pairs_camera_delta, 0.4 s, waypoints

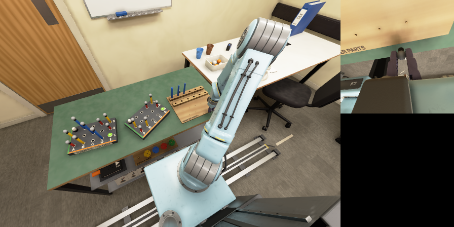R 264 -22 820, 0 57 82, 90 -35 24, 17. Camera 698, 0 -58 -81

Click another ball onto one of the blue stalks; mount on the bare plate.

position x=-108 y=-86 z=-32 rotation rx=+0.0 ry=-0.1 rz=-0.1 grip=-17
